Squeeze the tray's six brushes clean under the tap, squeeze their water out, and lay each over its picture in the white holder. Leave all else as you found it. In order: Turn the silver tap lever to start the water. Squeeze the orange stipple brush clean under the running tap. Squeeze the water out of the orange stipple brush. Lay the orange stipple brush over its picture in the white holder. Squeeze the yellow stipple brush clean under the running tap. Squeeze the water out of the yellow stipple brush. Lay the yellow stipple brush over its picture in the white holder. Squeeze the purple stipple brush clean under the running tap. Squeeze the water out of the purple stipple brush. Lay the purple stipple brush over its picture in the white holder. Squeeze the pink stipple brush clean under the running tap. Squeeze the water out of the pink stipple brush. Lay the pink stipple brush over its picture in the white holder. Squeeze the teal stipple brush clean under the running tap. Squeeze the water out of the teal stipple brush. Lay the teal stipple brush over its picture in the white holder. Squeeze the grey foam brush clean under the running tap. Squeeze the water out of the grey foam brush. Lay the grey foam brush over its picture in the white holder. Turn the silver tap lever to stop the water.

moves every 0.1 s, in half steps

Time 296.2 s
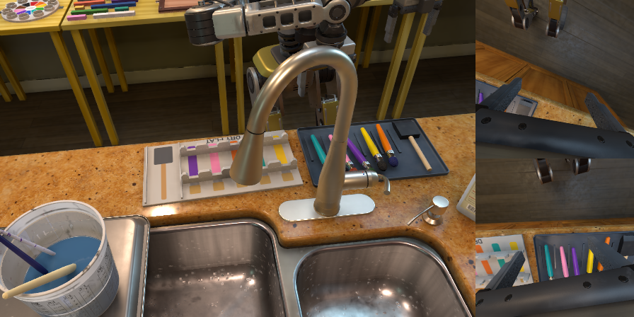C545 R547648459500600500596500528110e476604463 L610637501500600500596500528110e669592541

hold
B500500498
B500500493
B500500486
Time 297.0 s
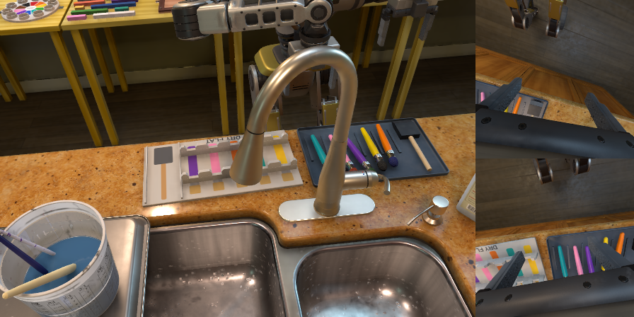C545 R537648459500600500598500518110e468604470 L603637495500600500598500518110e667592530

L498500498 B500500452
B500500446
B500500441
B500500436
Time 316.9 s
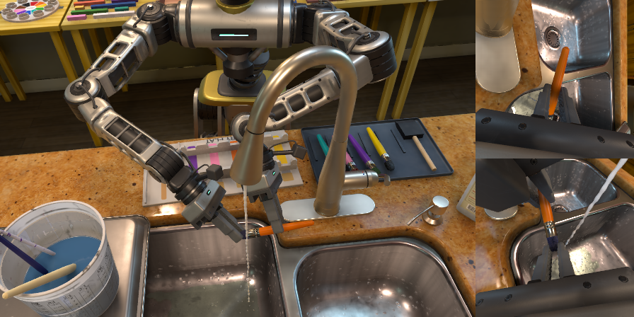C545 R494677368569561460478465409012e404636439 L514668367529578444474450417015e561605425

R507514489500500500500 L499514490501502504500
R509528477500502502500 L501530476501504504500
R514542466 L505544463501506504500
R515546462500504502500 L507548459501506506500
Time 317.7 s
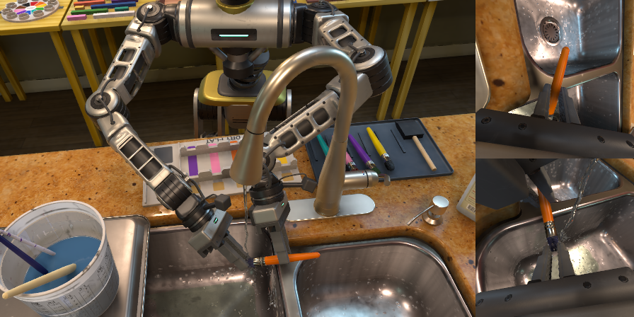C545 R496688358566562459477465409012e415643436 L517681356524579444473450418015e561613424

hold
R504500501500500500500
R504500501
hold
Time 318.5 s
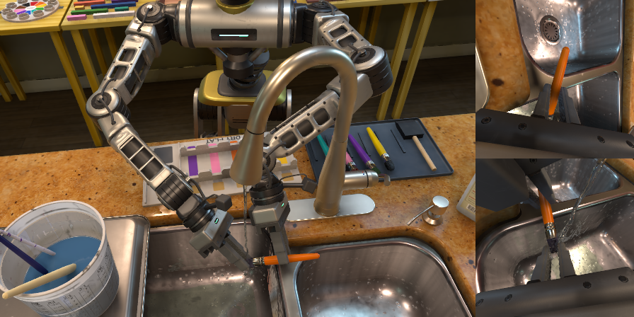C545 R497688358566562458477464409013e415643436 L516681356523579444473450418015e561613424

hold
R502500502500500500512
hold
R500500500
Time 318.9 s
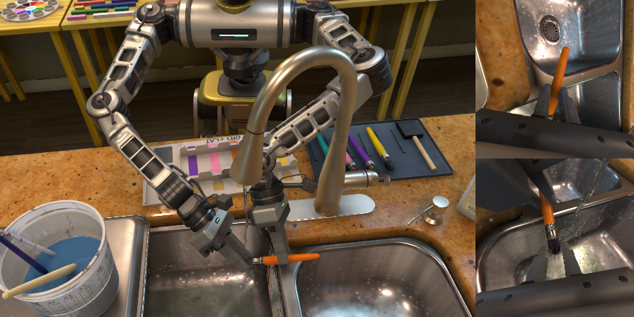C545 R497688358566562458477465409024e415643436 L516681356523579444473450418015e561613424

hold
R500500500500500500476
R500500500
hold
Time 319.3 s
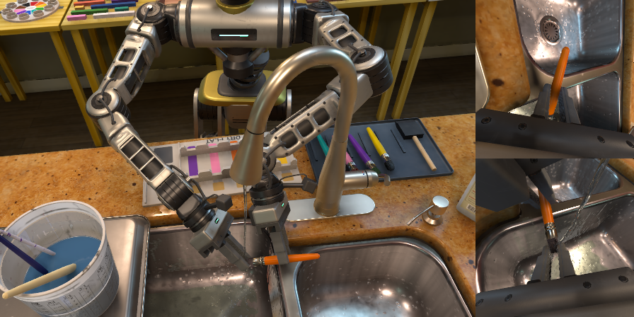C545 R497688358566562458477464410012e415643436 L516681356524579444473450418015e561613424

hold
R500500500500500500512
hold
hold
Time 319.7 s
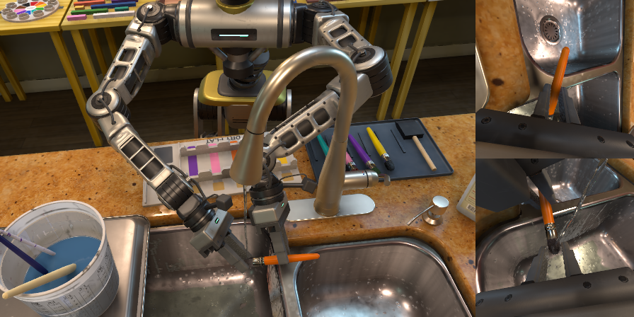C545 R497688358566562458477464410024e415643436 L516680356524579444473450418015e561613424

R500500500
R500500500500500500476
hold
hold
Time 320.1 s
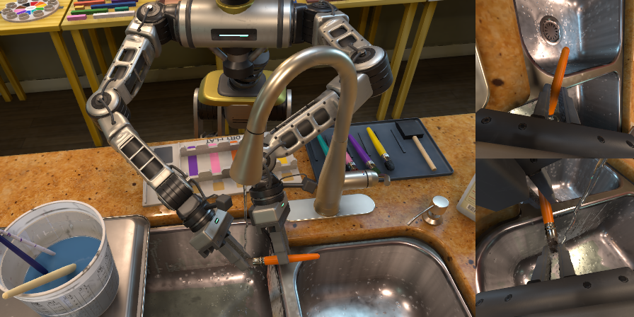C545 R497688358566562458477464410012e415643436 L516681356524579444473450418015e561613424

hold
R500500500500500500512
hold
hold
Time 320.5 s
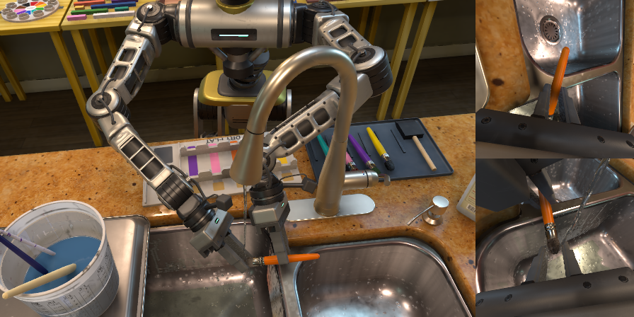C545 R497688358566562458477464410024e415643436 L516680356524579444473450418015e561613424

R500500500
R500500500500500500476
hold
hold
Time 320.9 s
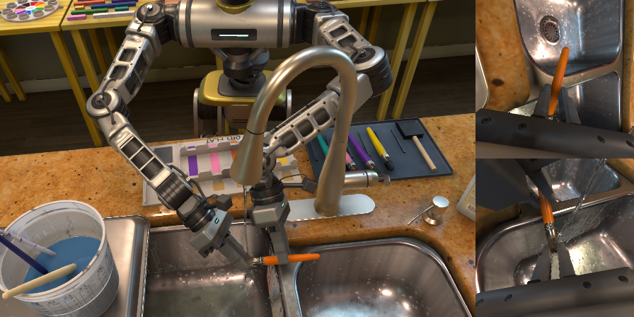C545 R497688358566562458477464410012e415643436 L516681356524579444473450418015e561613424

hold
R502498500500500500512
hold
hold
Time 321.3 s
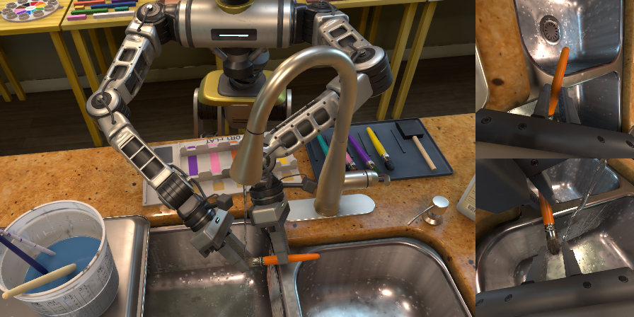C545 R497688358566562458477464410024e416643436 L516680356523579444473450418015e561613424

R498502500
R498502500500500500476
hold
hold
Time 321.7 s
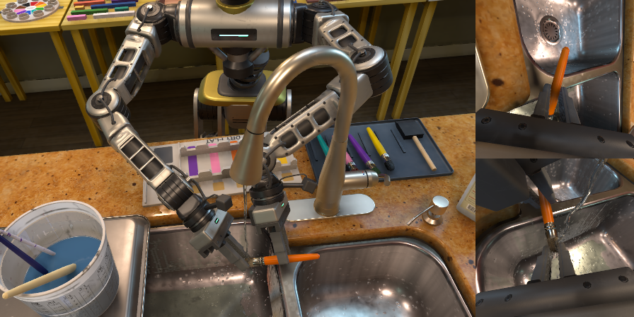C545 R497688358566562458477464410012e415643436 L516681356524579444473450418015e561613424

hold
R502498502500500500512
hold
hold
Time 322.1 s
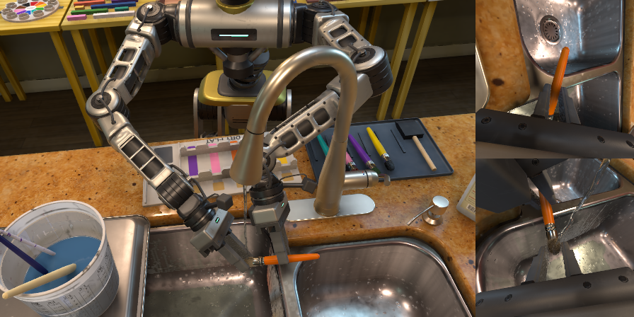C545 R497688358566562458476464410024e415643436 L516681356523579444473450418015e561613424

hold
R498500498500500500476
hold
hold
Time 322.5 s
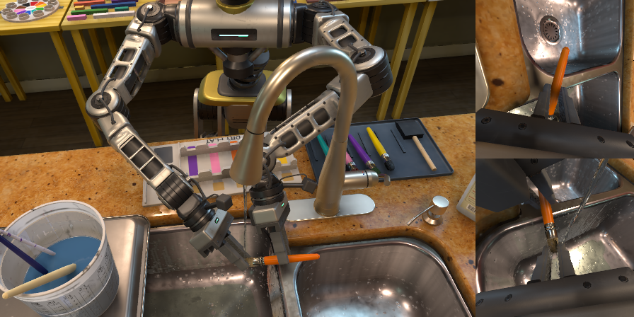C545 R497688358566562458477464410012e415643436 L516681356524579444473450418015e561613424

hold
R502500500500500500512
hold
hold
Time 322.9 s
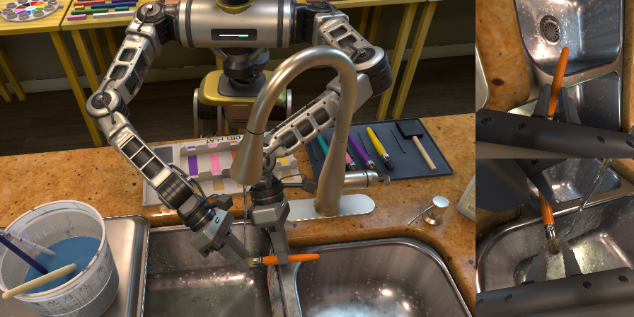C545 R497688358566562458476464410024e415643436 L516681356524579444473450418015e561613424

hold
R500500500500500500476
hold
R500500502
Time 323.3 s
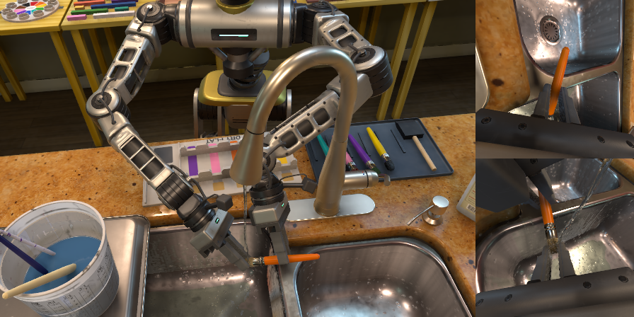C545 R497688358566562458476464410012e415643436 L516681356524579444473450418015e561613424

hold
R500500500500498500512
hold
hold
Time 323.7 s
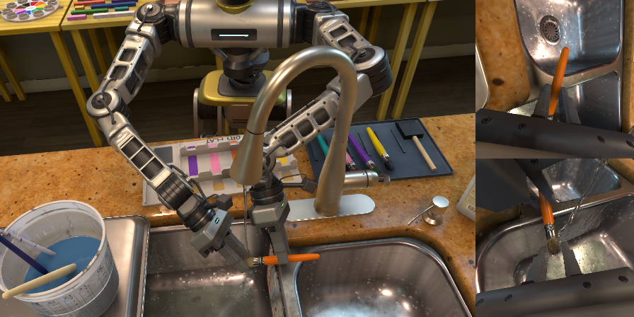C545 R497688358566562459477464409024e416643436 L516680356524579444473450418015e561613424

hold
R500500500500500498476
hold
R500500500500500500500
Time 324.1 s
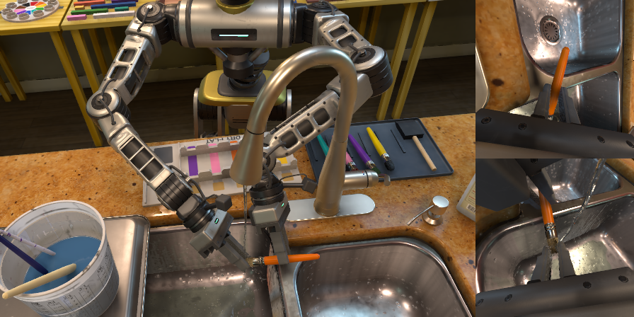C545 R497688358567562459477464409012e415643436 L516681356524579444473450418015e561613424

hold
R500500502500500500512
hold
hold
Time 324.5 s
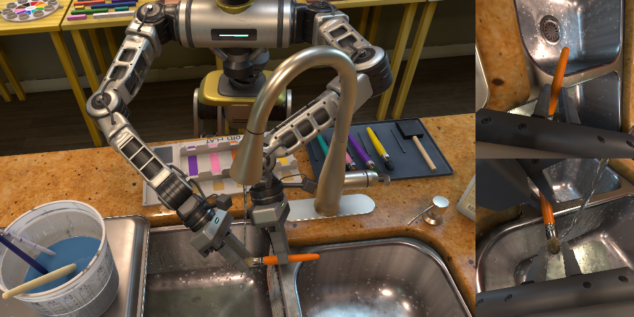C545 R497688358567562459477464409024e415643436 L516681356523579444473450418015e561613424

hold
R500500498500500500476
hold
hold
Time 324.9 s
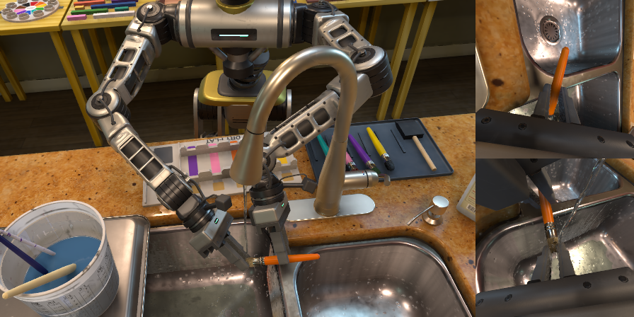C545 R497688358567562458477464410012e415643436 L516681356524579444473450418015e561613424

hold
R502500502500500500512
hold
R500500500
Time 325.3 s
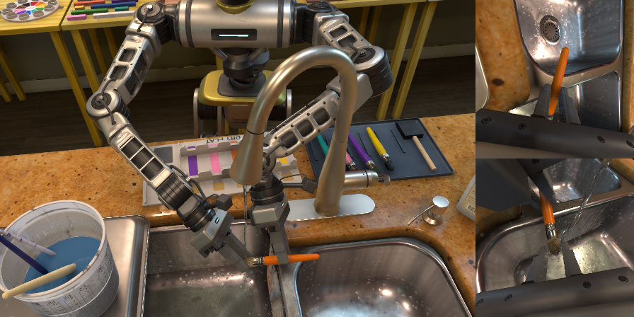C545 R497688358567562459477464410024e415643436 L516681356523579444473450418015e561613424

hold
R500500500500500500476
R500500500
hold
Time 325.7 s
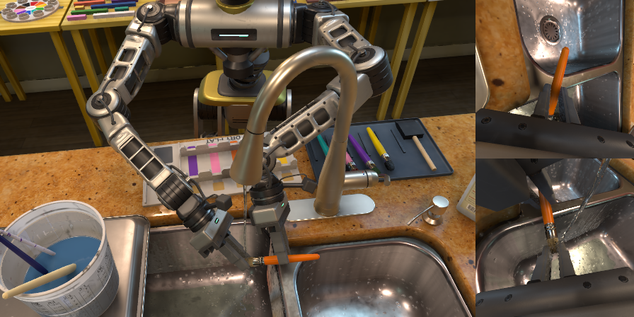C545 R497688358566562458477464410012e415643436 L516681356524579444473450418015e561613424

hold
R500500500500500500512
hold
hold
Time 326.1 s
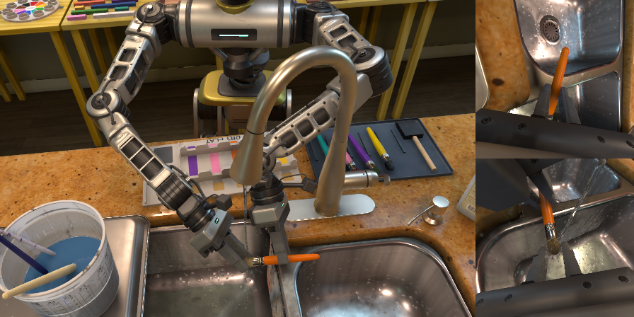C545 R497688358567562458477464410024e415643436 L516680356523579444473450418015e561613424

hold
R500500500500500500476
hold
hold
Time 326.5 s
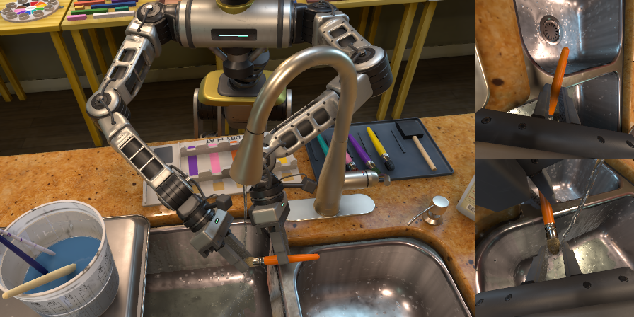C545 R497688358567562458477464410024e415643436 L516681356524579444473450418015e561613424

hold
hold
hold
R500498502 L498498502
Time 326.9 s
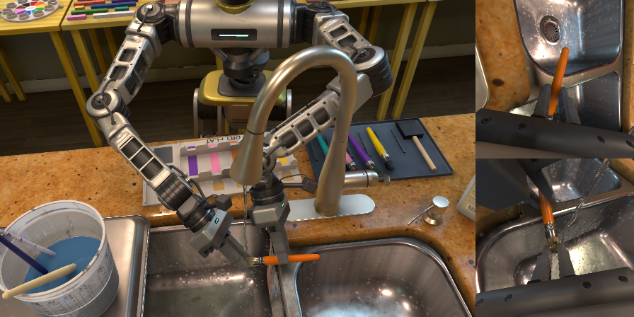C545 R497688358567562458477464410012e415643436 L516681356524579444473450418015e561613424

R498486512 L496486513
R493472523 L491472523
R490458534 L488458534
R489454540 L487454540
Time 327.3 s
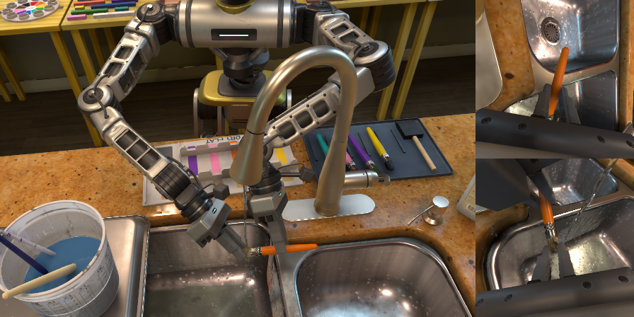C545 R495683363566562458476464410012e410639437 L515675360524579444473450418015e562609424

R490460534 L488460534
R493472525500500500512 L491472525
R498486512 L496486513
hold
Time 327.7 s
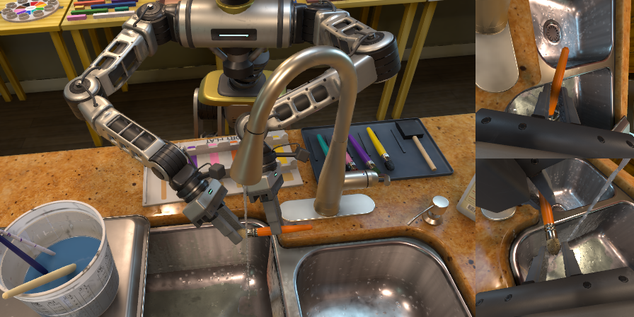C545 R494676368566562458476464410024e404635439 L513669366523579444473450418015e564606426

R500500500
hold
R500500500500498500476
hold
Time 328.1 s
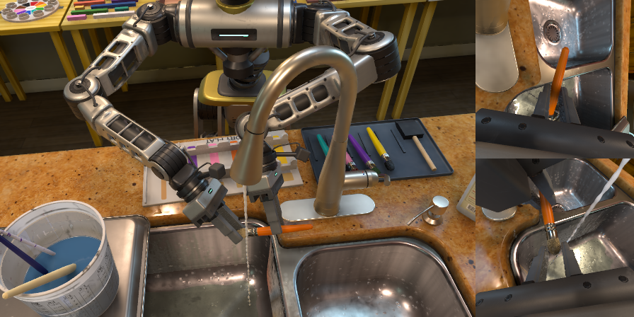C545 R494676368567562458477464410022e404635439 L513669366523579444473450418015e564606426

hold
hold
hold
hold
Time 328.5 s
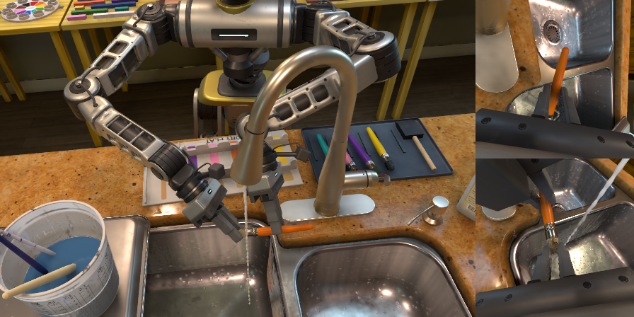C545 R494676368567562458477464410012e404635439 L513669366524579444473450418015e564606426

R500500500502500500512
hold
hold
hold
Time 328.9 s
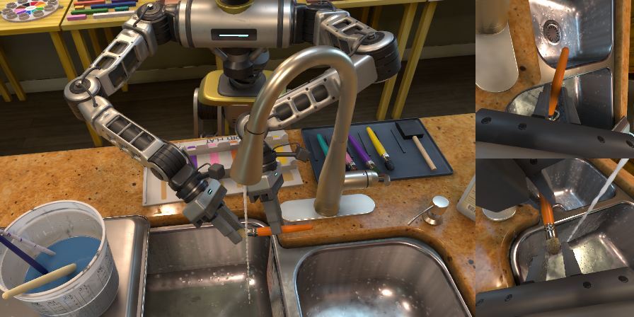C545 R494676368567562459477465409024e404635439 L513669366523579444473450418015e564606426

R500500502500500500476
hold
hold
hold
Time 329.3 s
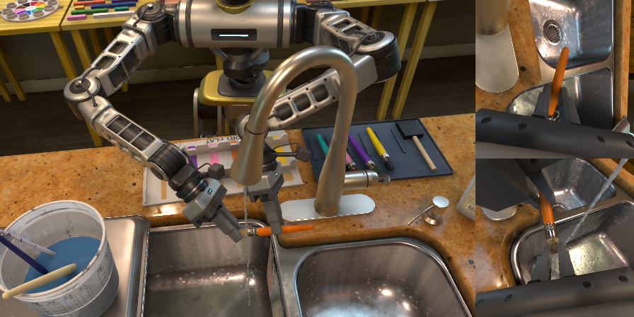C545 R494676368567562459477465409012e404635439 L513669366523579444473450418015e564606426

R502500500500500500512
hold
hold
hold
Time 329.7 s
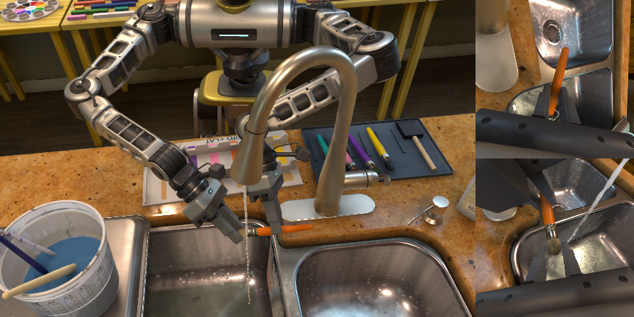C545 R494676368567562459477465409024e404635439 L513669366523579444473450418015e564606426

R498500500500500500476
hold
hold
hold
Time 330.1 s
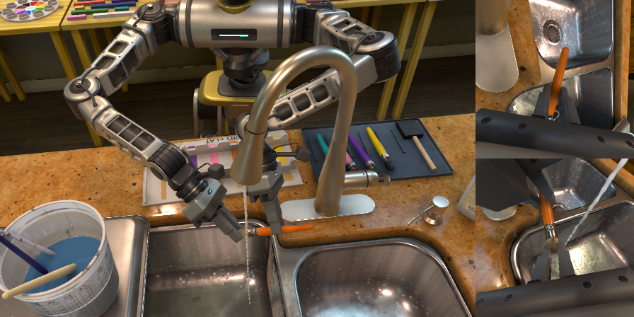C545 R494676368567562459477465409012e404635439 L513669366524579444473450418015e564606426

hold
hold
hold
hold
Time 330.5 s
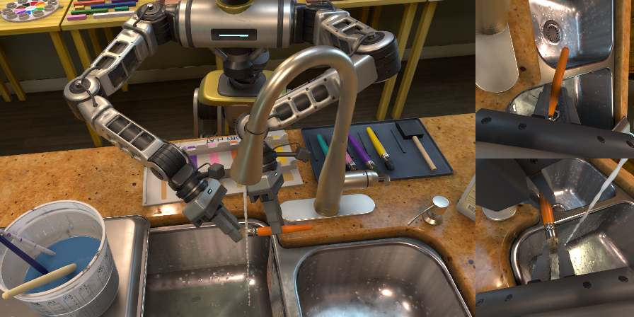C545 R494676368567562459477465409012e404635439 L513669366524579444473450418015e564606426

hold
hold
hold
hold
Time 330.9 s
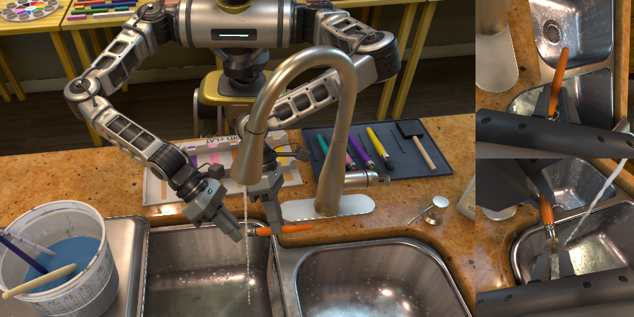C545 R494676368567562459477465409012e404635439 L513669366524579444473450418015e564606426

hold
R502500500500500500518
hold
hold
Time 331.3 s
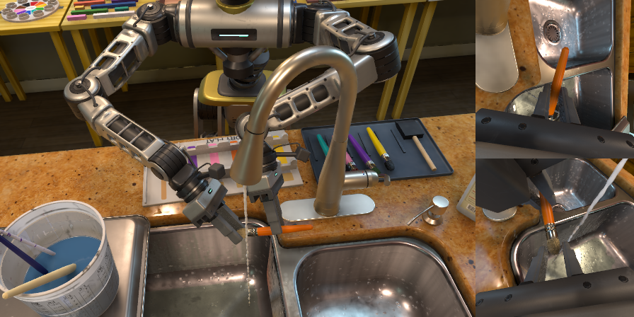C545 R494676368567562459477465409030e404635439 L513669366523579444473450418015e564606426

hold
R492496503
R475482511e473482512
R460468518 L499496504503496504500
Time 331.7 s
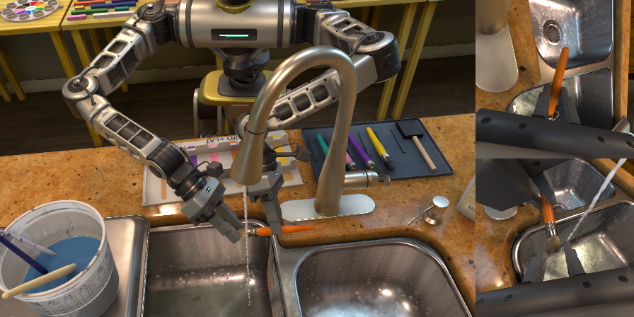C545 R492675369567562459477465409030e402634440 L513669366523579444473450418015e564606426

R457466522 L494482517506482513500
R466472519 L490468530511466525500
R483484508 L484456545517452536500e505484505
R494496503 L480458559520442540500e507482507
